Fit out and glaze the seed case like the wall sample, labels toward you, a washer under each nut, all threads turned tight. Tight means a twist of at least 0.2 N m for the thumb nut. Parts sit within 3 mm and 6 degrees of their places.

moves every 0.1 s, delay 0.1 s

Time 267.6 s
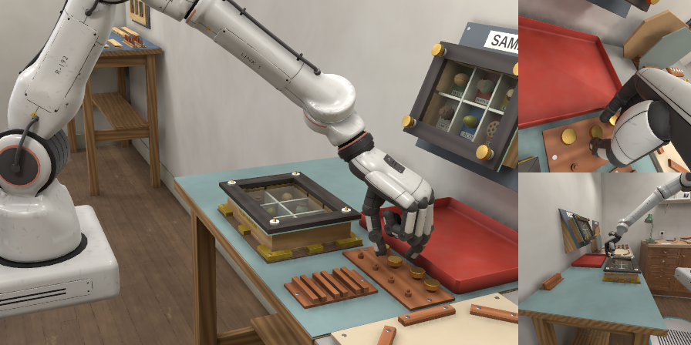C520 R565628512501600501592500462017t521539677i522593678m509562606r486557594l470555585e444509519

R498508500
R499502499
R499500499
hold
Ri500501500
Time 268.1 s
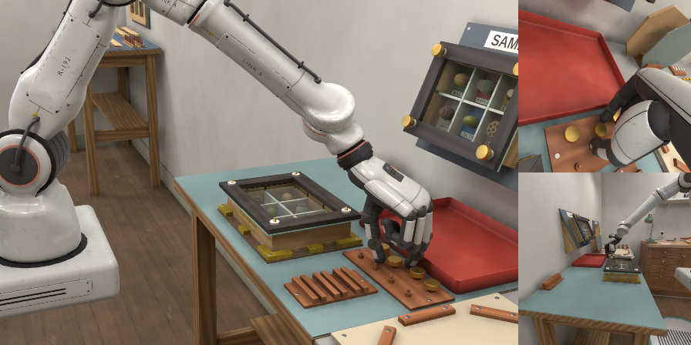C520 R565631512501600501592499462017t521539677i522593678m509562606r486557594l470555585e446510519

R499500500t500506500i500496500
hold
Ri500495500
Rt500505500i500495500
Rt501506498i501495498m500500499r500500499l501500499
Rt501512497i502489497m500500496r500500496l501500496
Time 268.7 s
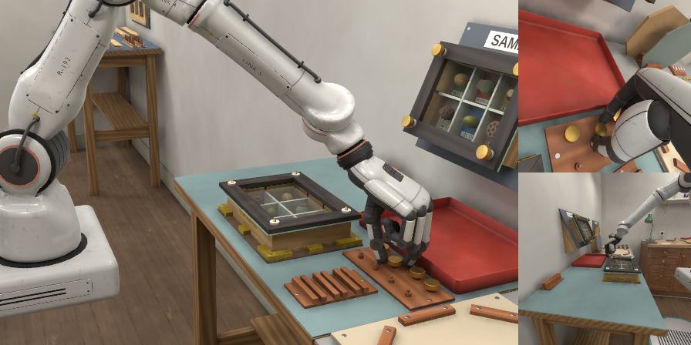C520 R565631513501600501592499462010t521544677i522589678m509561606r486557594l470555585e446510519

Rt501516495i502486495m500499495
Ri502487496m500500495r500500496l501501496
Rm500500495r500500496l501501496
Rm500500495r500501496
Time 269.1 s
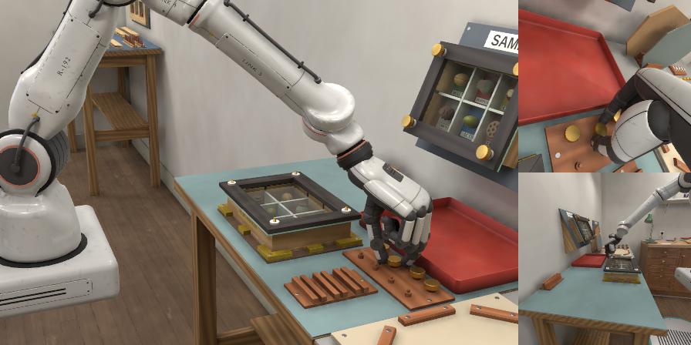C520 R565631513501600501592500462008t521545676i522587677m509561600r486557589l470556580e446510519

Rm500500496r500501496l500501497
Rm500500496r500501496l500501497
Rm500500496r500501496l500501497
R499496499t502515496m500500496r500501496l500501497
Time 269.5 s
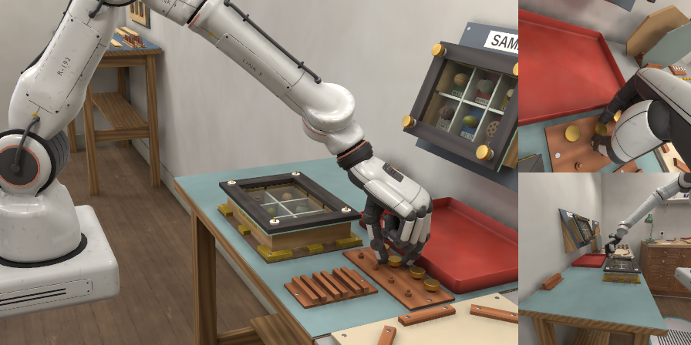C520 R565631513501600501592500462008t521545676i522587677m510562595r486558584l470558576e446510519

R499490499m500501496l500501497
R500481500r499502498l500501498
R500473500
R498465502m500502498r499502499
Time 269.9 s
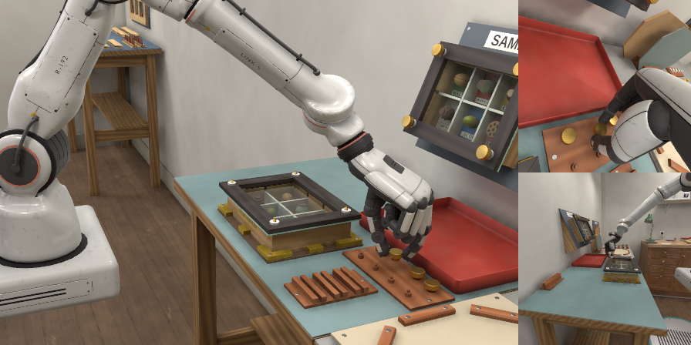C520 R565625512501600501592499462008t521545676i522587677m510563590r486559580l469559573e444509519

R495459506
R490462517
R483475531
R478489540
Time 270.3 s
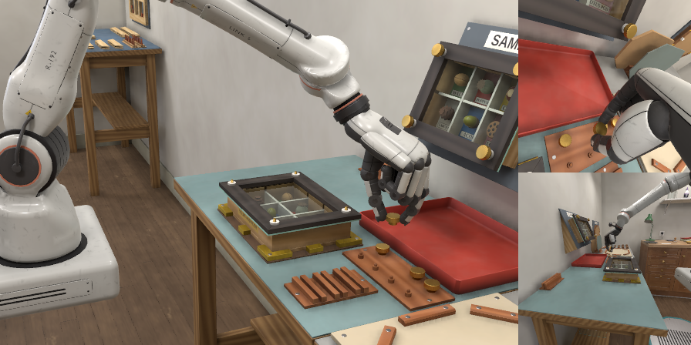C520 R562610518501600501592499462009t521546676i522587677m510565589r486560580l469559572e436505519

R476496543
R476499544500500501500
R476500545
R476501544
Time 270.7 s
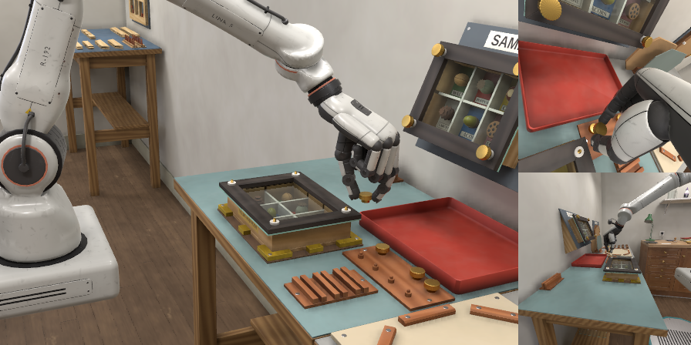C520 R552608537501600500592499461009t521546676i522587677m510565589r486560580l469559572e428502523

R476500544
R475500544
R476499544
R476500544
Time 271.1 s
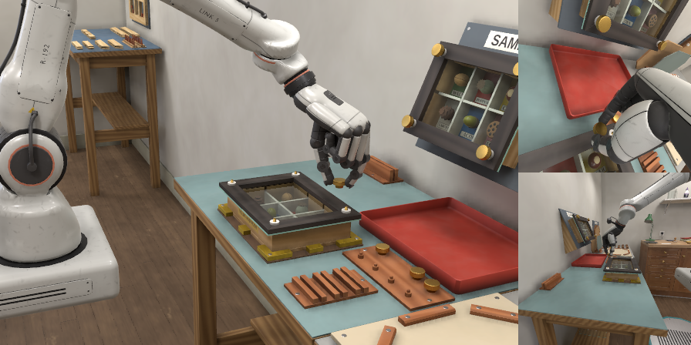C520 R542608557501600500592499461009t521546676i522587677m510565589r486560580l469559572e423501527

R476501544
R476500543
R476500544
R477500542
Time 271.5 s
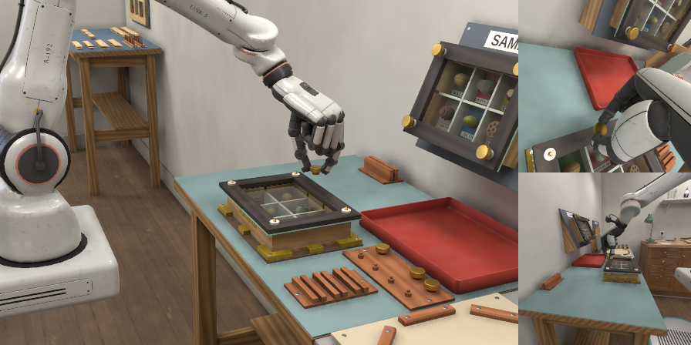C520 R532608576501600500592499461009t521546676i522587677m510565589r486560580l469559572e421501531

R479500538
R484502529
R491506515
R497507505
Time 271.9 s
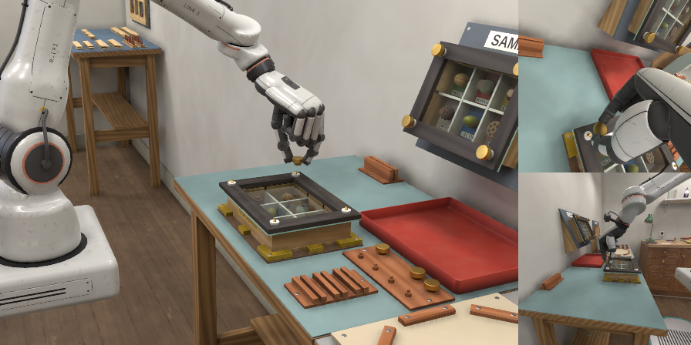C520 R524609591501600500592499461009t521546676i522587677m510565589r486560580l469559572e421502536

R499503501
hold
hold
hold
hold
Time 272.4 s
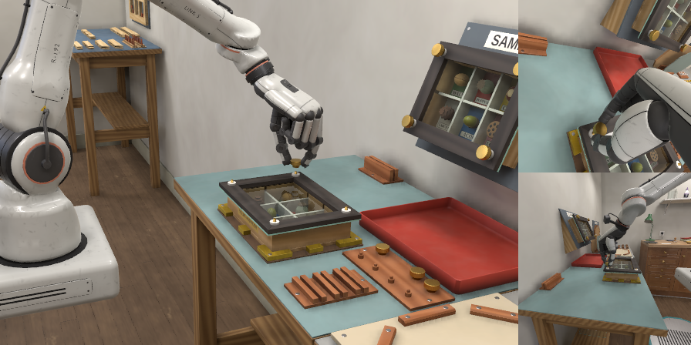C520 R523611592500600500592500461009t521546676i522587677m510565589r486560580l469559572e422503537

hold
hold
R500499498
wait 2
Rt503515496r500501499
R499500499t504517495i502485496
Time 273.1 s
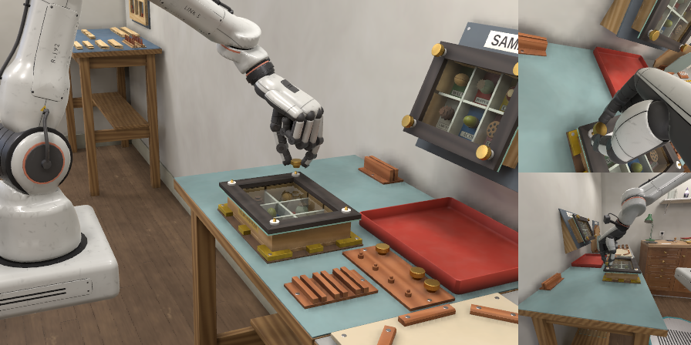C520 R524611592500600501592500462009t521546676i522587677m510565589r486560580l469559572e422503536

R499502499t503519494i502483495
R499504499501500500500t502520494
R499505498i503481494
R499505498501500500500
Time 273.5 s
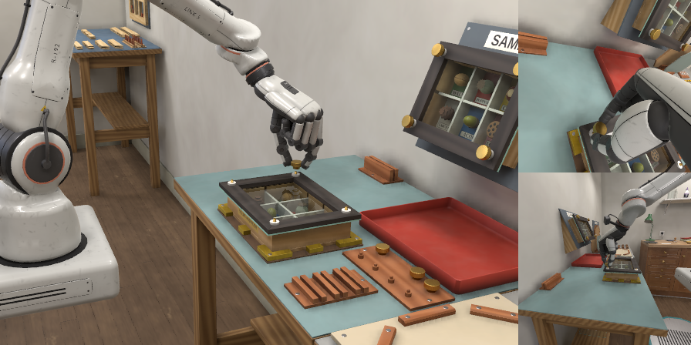C520 R524612592500600501592500462009t523546676i522588678m510564589r486561579l469559572e422503537

R499504499
R499503499500501500500
R500501499500506500500
R500501499500514501500
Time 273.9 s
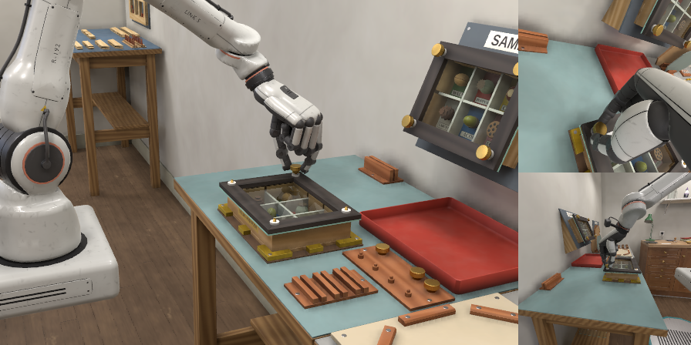C520 R523614592500600502592500461009t523546676i522588678m510564589r486561579l469559572e423503537

R500501499500528501500
R500501499500541501500
R499501499500548501500
R499501499499550501500
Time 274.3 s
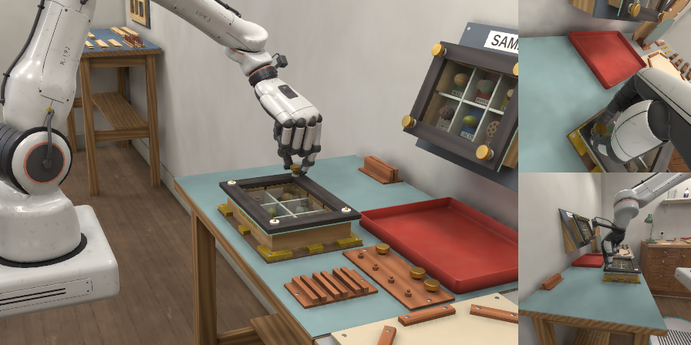C520 R523614592501600503569501428009t522546676i522587678m510564589r486561579l469559572e429507545

R500501500499552502500
R500501500500552502500
R499501499500552502500
R499501499501552502500
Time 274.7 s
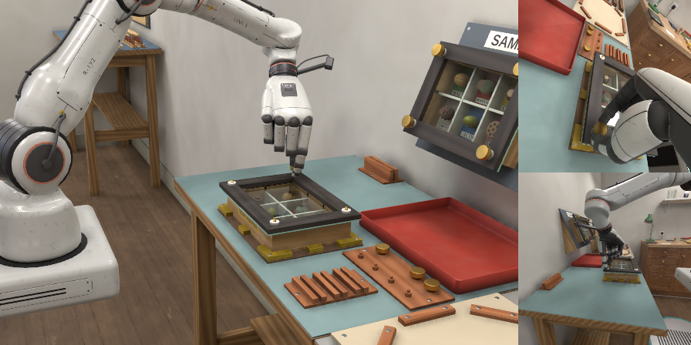C520 R523614592501600502499502400009t521546676i522587678m510564589r486561579l469559572e445520557

R499501499501552502500
R499501499501553502500
R500501499501550502500
R500501499502547502500
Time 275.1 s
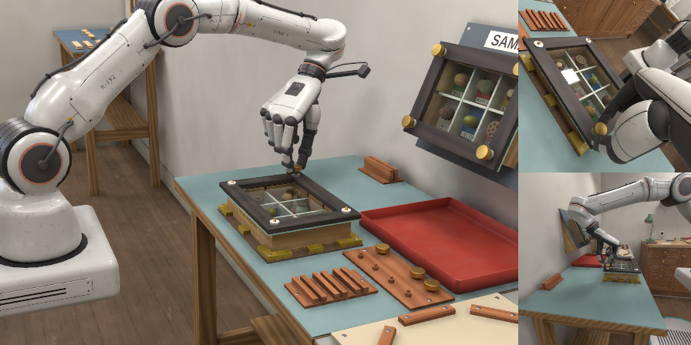C520 R523614592501600501428502431009t521546676i522587678m510564589r486561579l469559572e460533559

R499501499502545502500
R499501499502543501500
R500501499501538501500
R499500499502525501500
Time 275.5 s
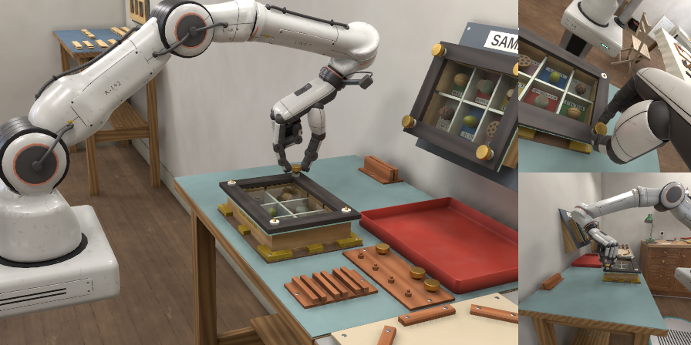C520 R523614592500600501400501491009t521546676i522587678m510564589r486561579l469559572e466535551

hold
R499501500
R499501500501500500500
Rt503516496i502486496
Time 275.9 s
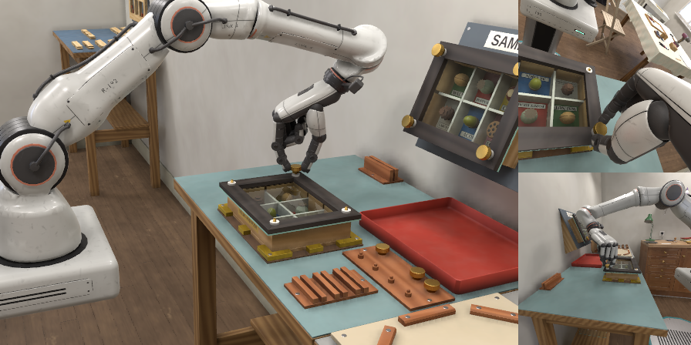C520 R523614592500600502401500513009t521546676i522587678m510564589r486561579l469559572e465533548

R499500500499499500500t501506499i501495499
R499500500497498500500t500499500i500501500
R499500500498495500500t500499500
R499500500499491500500t500499500i500502500
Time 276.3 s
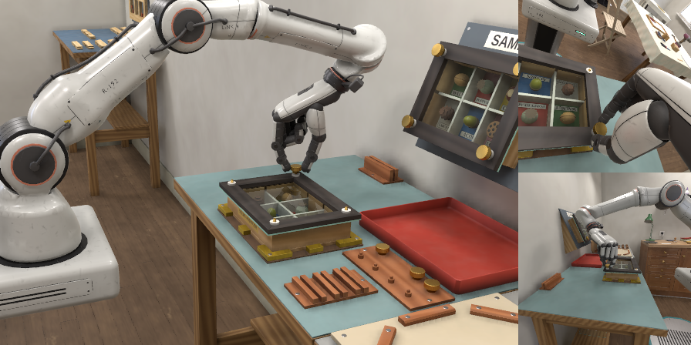C520 R523614592500600500401500512010t521545677i523588678m510564589r486561579l469559572e466533549

R499500499500480500500t500498500i500502500
R499499499500468500500t500496500i500504500
R499499500500461500500i500503500
R498500501499457500500i499502500m500498507r500500504l500499502
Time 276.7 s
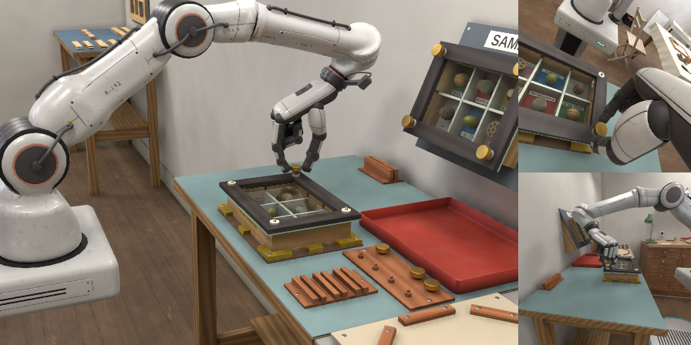C520 R523614592500600500402500482014t521542677i522591678m510564589r486561579l469559572e466536553

R498500499498454500500m499499508r500499506l501497508
R498499499498453500500m499499508r500497510l501498506
R499498499499453501500
R499499498499452501500m500500503r500500504l501498504
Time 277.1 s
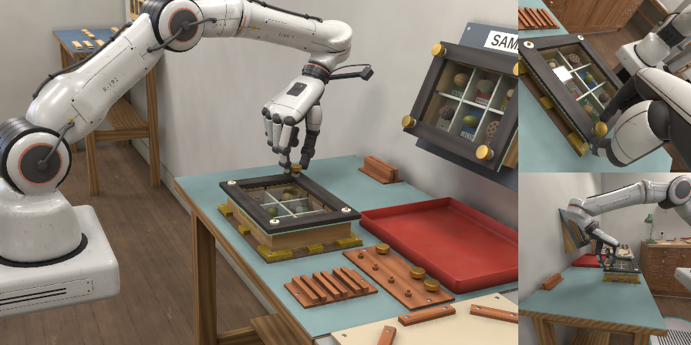C520 R523614592500600500435500424017t521540677i522593678m509563596r486560586l469556578e459533560

R499499498499452500500m500500503r500500503l501498504
R499498499499453499500m500500503r500500503
R499498499500452499500m500500503l500500502
R499498499500454500500i499500500m500500503r500499502l500501502
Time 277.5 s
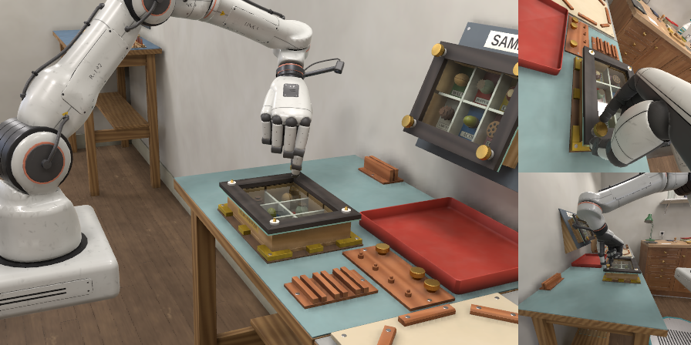C520 R523614592499600499502499400017t521540677i522593678m509562600r486558592l470554583e445521558

R499498499500454500500m500500503
R499498499500453500500m500500503
R499494498501461499500m500500503
R501486496501481499500
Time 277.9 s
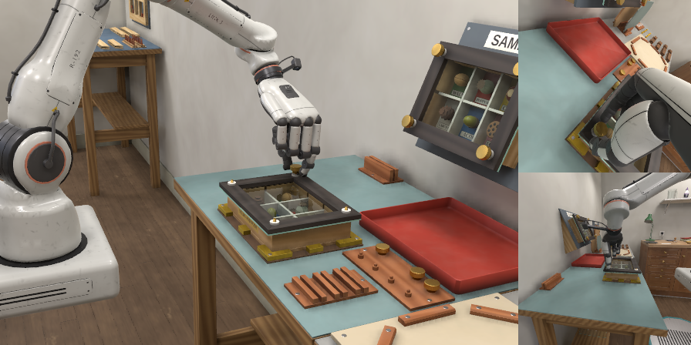C520 R523614592499600498567499426017t521540677i521594678m509562603r486557594l470555584e431508547

R506484488501495499500
R515491474
R522497460
R525499454
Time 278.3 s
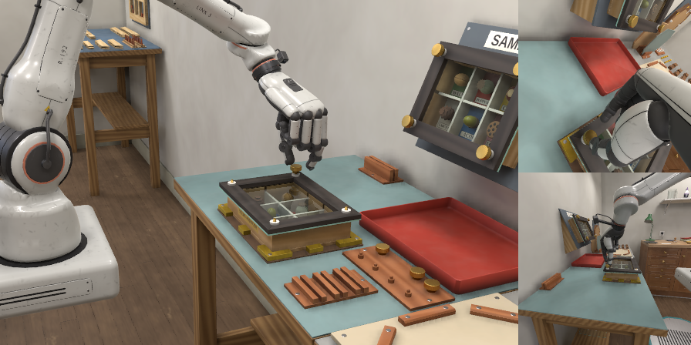C520 R527610586500600499579499439020t521537677i521594678m509562605r486557594l470555584e427505540

R526500454
R527499453
R527498453
R526498453
